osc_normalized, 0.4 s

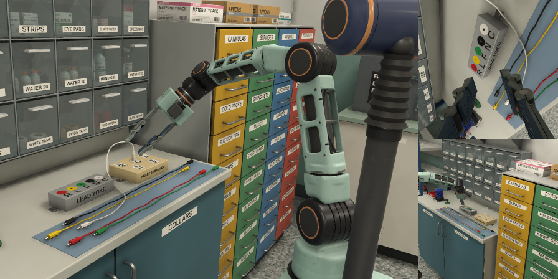R 603 23 1055, 47 52 -72, -52 -49 -70, 40. Base. Camera -214 887 1431, 52 -80 -29, -83 -56 6

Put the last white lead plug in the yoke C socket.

[-0.124, 0.496, -0.113, 0.439, 0.624, -0.247, 0.41, 0.000, 0.000, 0.000]
